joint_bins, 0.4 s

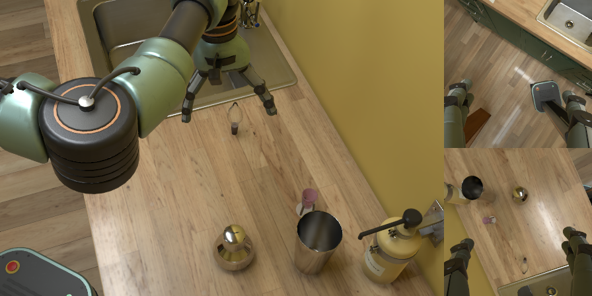R joints -3 85 99 -105 97 75, 382 -584 303, -15 -19 -97, -40 91 -12, 126, tips 0 -75 146, 12 74 147, -12 74 147. L joints 37 107 141 -65 88 -56, 332 324 527, 32 -1 -95, -23 -97 -7, 126, tips 0 75 145, 12 -74 147, -12 -74 147. Torso joints 936. Camera -120 -820 966, 52 26 -81, 44 -90 0

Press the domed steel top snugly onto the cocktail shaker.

85 93 114 61 118 62 255 128 128 128 128 128 128 128 128 128 128 129 128 128 127 128 255 128 128 128 128 128 128 128 128 128 128
